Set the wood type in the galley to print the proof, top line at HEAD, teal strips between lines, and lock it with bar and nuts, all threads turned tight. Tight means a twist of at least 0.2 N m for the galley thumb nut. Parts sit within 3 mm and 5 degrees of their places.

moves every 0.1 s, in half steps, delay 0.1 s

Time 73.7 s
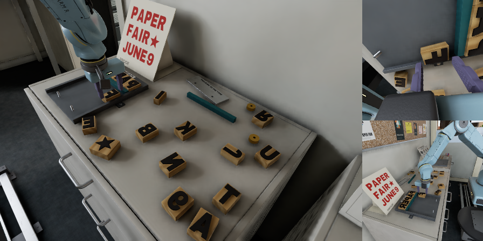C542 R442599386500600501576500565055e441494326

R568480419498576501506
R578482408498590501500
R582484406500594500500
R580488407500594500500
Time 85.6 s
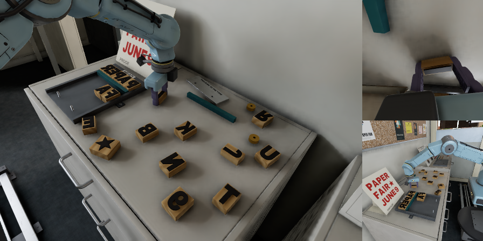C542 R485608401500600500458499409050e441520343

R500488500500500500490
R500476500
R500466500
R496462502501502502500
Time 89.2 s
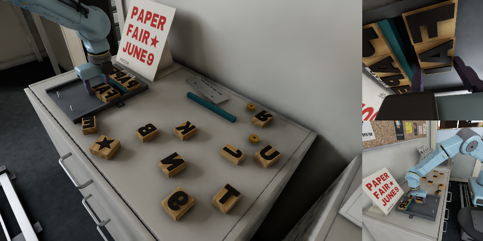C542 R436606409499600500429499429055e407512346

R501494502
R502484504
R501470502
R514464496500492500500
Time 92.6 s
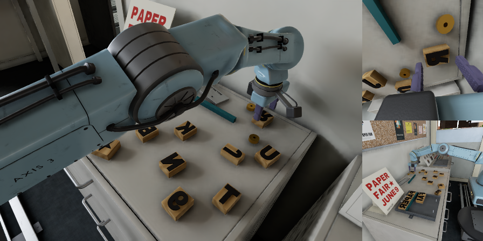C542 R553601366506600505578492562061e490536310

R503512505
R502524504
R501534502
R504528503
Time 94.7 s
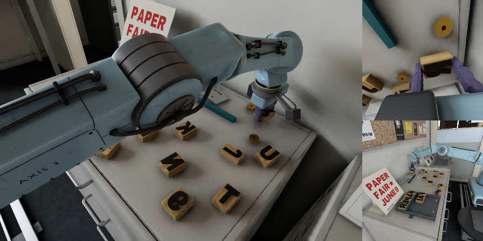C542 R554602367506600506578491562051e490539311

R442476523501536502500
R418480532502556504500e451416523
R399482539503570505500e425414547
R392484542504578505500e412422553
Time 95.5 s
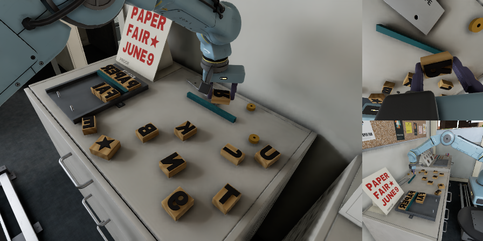C542 R521594380505600504599496488051e466510323

R383496547500582504500
R381498548502584504500
R381498548502584504500
R384502544500584504500
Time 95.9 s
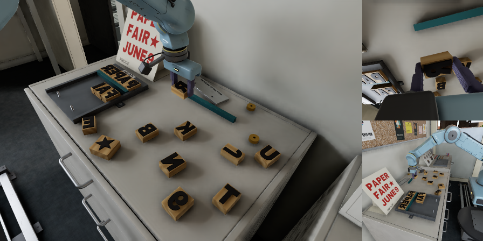C542 R492592391503600503567500426051e447504332

R381504548500584504500
R383508547500584504500
R385510546500586504500
R382512545499590503500
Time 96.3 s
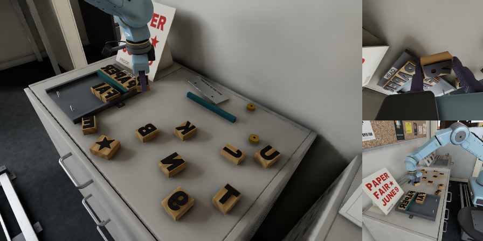C542 R470593400502600502518501402051e427504339

R384514544499588503500
R390518543501582502500
R405516538500570500500
R431514526498546501500
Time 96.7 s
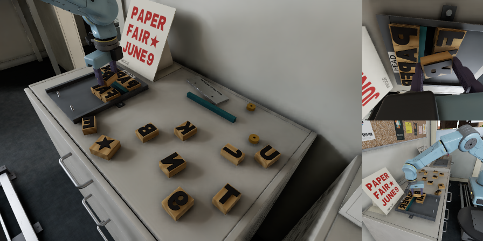C542 R441596411500600500447500415051e407510345

R457510516501522502500
R484506508501508502500
R496502502
hold
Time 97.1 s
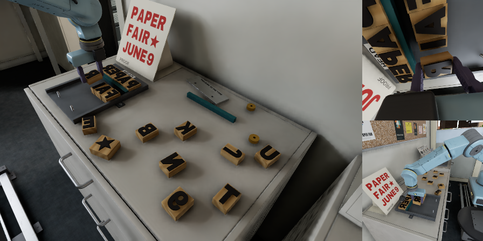C542 R431598415499600500429499429051e400515347

hold
hold
R502500499498500501500
R502500499497500504500
R502502499494500505500
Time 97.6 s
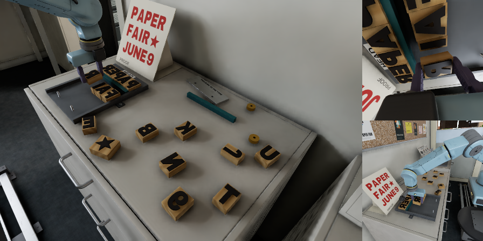C542 R431599415499600500429499429051e400515347

R502502499492500506500
R500502500494500507500
R502502499495500504500
R503508501
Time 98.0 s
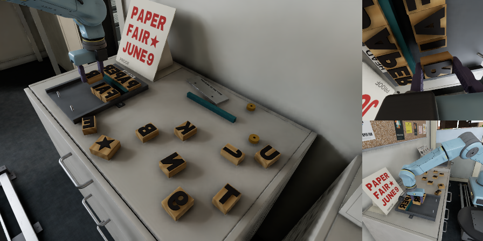C542 R431599414494600495429492430051e403517348

R500514500
R498520501
R500522500
R503524496
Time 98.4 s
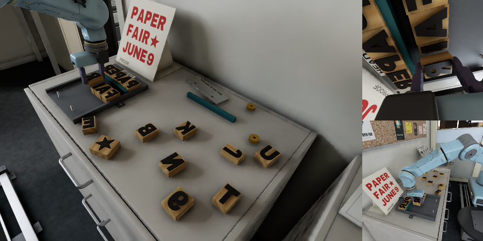C542 R431601414494600493429491430051e404519349

R505520496
R503514496
R501508497
hold
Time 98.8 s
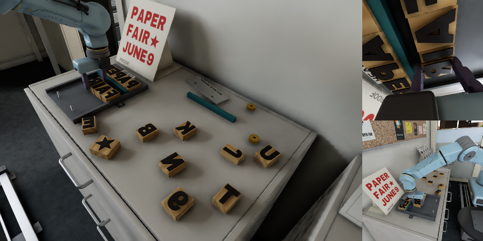C542 R432606414494600493429491430051e404521350

hold
R500500500500500500510
R500500500500500500505
hold
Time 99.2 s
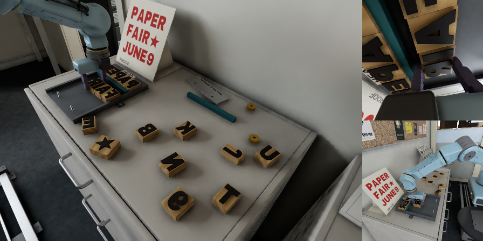C542 R432606414493600494429491430051e404521350

hold
hold
R501496502
R504490503
R503476501
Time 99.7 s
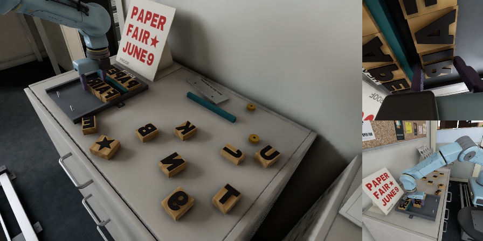C542 R432606414493600494429491430056e404521350

R503466496
R507462477500498500500
R517466452500492500500
R529472420504486498500
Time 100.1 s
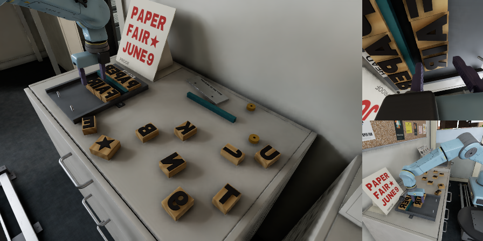C542 R432601413493600494429491430056e404516348

R538478398504482498505e497414451
R541484381504480498500
R545490375504478498500
R547498371505478497500
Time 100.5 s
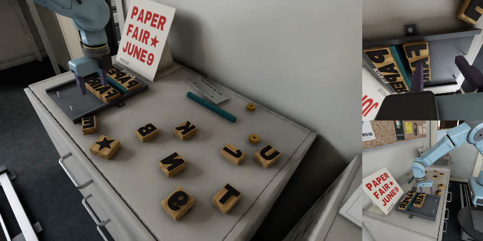C542 R440595391495600496439494421061e405498338

R548504369505476497500
R546512372503476496500
R542520383503478496500
R532520409501484497500
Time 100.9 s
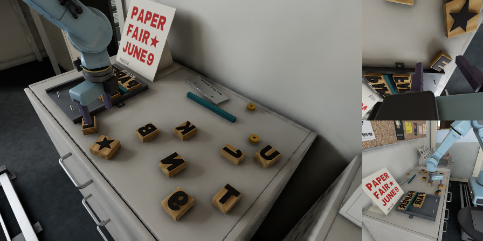C542 R451596363498600500454499411061e413484325

R520514444
R510508471499498498500
hold
R502500499500500500500
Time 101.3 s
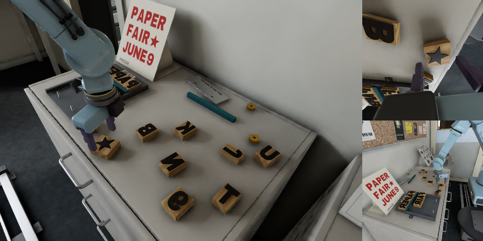C542 R455599350500600500461500408061e420481320

hold
hold
hold
R498512496
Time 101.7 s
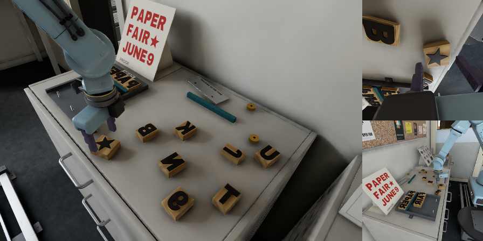C542 R456599349500600501461501408061e420481320

R495526494
R496534495
R499534498
R501528497
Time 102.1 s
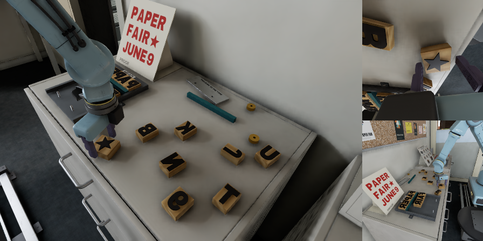C542 R455605348500600500461500408061e422483322

R498516496
hold
hold
hold
R500500500501500502482
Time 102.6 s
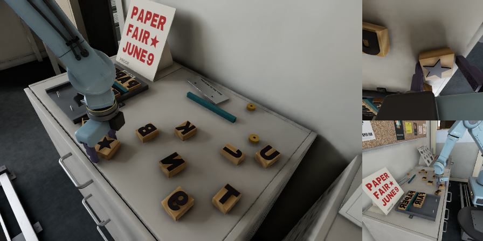C542 R455608348500600501461500408061e424485324

hold
hold
hold
hold
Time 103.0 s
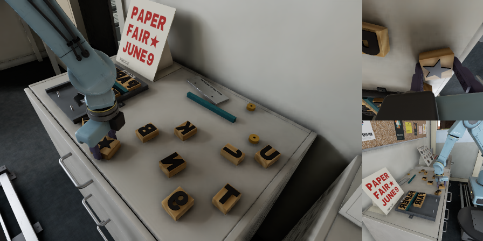C542 R455608348499600501461501408050e425485324

hold
R500494500
R500482500497500499490
R500470500
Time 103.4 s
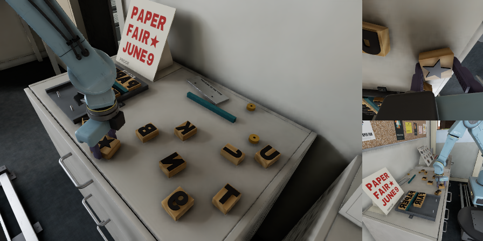C542 R455607348499600501461500408050e425484324

R498462501500500500500
R494462510503492501500
R485468525500476500500
R475474545500452500500
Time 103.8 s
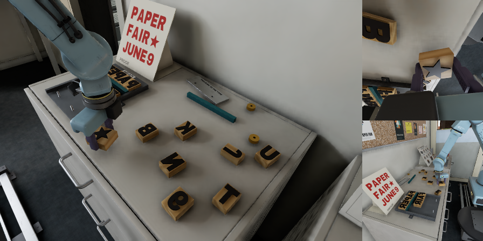C542 R454599349499600501465501406049e421480320

R461480563500428500500
R457484573500412500500
R453488578500404500500
R451490579500402500500
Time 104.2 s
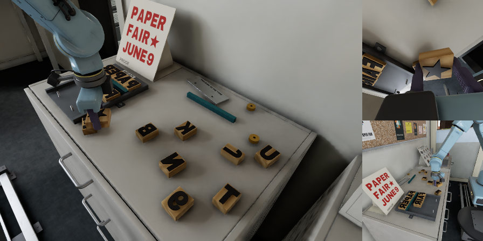C542 R447595361499600500513500401049e417480320

R450492581502402499500
R451496583502402499500
R450500581500402500500
R450502581500404500500
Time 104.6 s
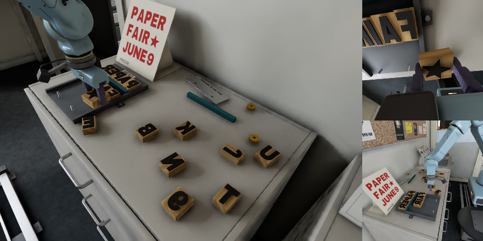C542 R436593378500600500576500436049e418484324

R450506581501404502500
R451510579501402502500
R455512577500402500500
R456514572502408499500
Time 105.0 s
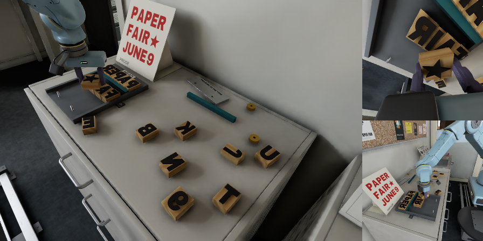C542 R424595398499600499599501514049e420493333

R457516567503412501500
R463516557501428502500
R474514543500456500500
R485510525500480500500
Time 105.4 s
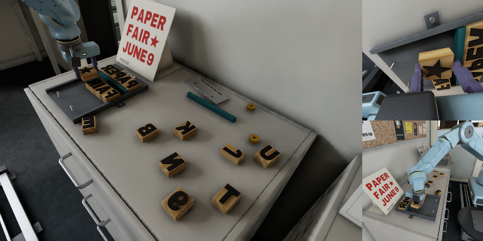C542 R415598412499600500575501567049e420504341

R492504511
hold
hold
hold
hold
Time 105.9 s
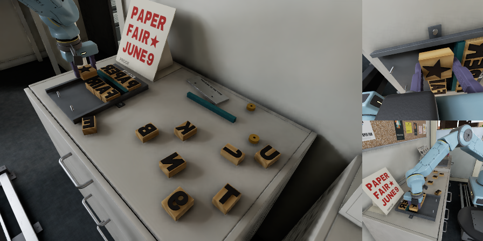C542 R414599414499600500571501570049e420508343

R499506503502500499500
R498512505
R499516503
R500512500
R505508496
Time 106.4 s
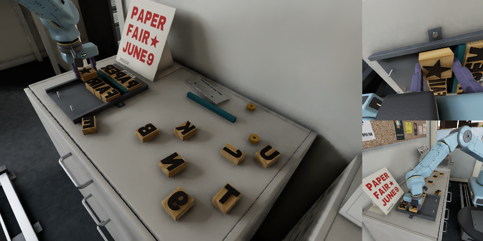C542 R414601415500600500571500570049e419509344

R506506495
R505504496
R501504497
R500508500
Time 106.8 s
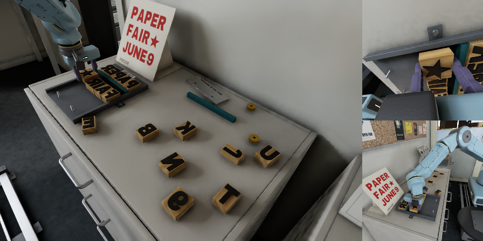C542 R414603414499600500571500570049e420509344

R500514500
R498516501
R498512501
R499506503
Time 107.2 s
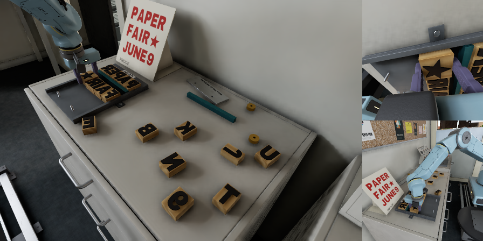C542 R414605414499600500571500570049e420511345

hold
R500500500
hold
R500500500500500500510
R500500500500500500505
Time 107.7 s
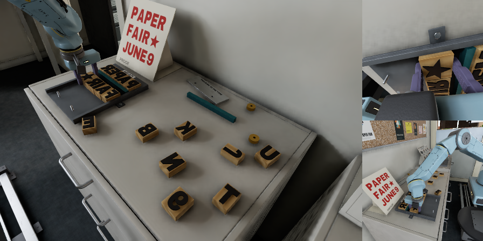C542 R414606414500600500571500570049e420511345

hold
hold
hold
R499496498
R498488496
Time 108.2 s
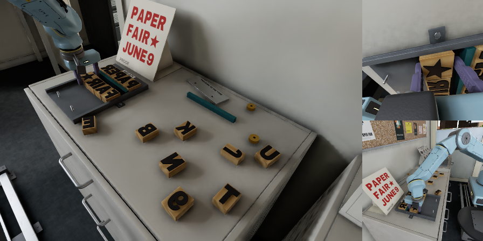C542 R414606414500600500571500570055e420511345

R499476498
R504470498500504500500
R522470496500516500500
R547472491500532500500
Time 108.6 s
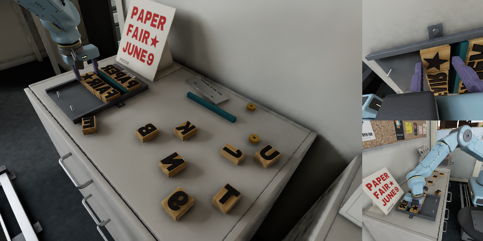C542 R415601413500600501573500568055e420508343

R581476484500558500500
R605480479500582500468e525482484
R620482478500596500500
R620486478500598500500
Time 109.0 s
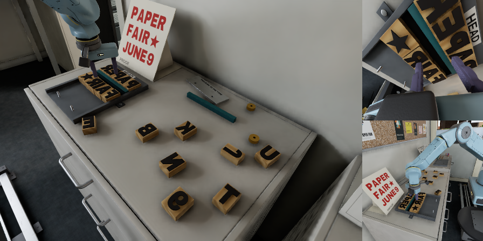C542 R434596410500600501597500526050e424504340

R626488476500598500500
R621492476500596500500
R621496476500598500500
R628498475500600500500
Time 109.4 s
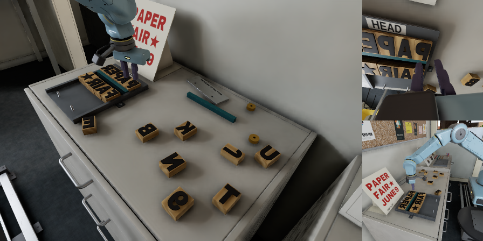C542 R460593405500600501589500454023e432504338

R628502475500598500500
R622504477500596500500
R621506476500596500500
R623510475500600500500
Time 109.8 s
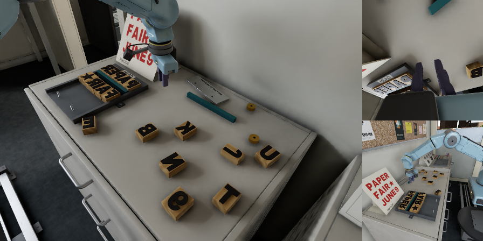C542 R488594400500600500533500406023e442511338

R619514477500600500500
R614516479500596500500
R599516480500582500500
R583518483500566500500
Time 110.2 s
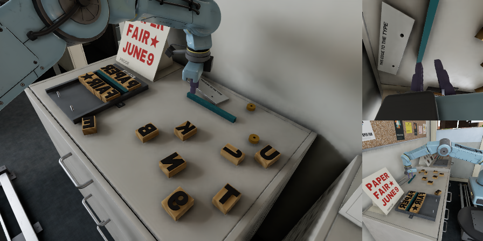C542 R513596395499600500462500407023e456525338

R571518486500556500500
R553518490502536499500
R535516494502518499500
R515508499500506500500
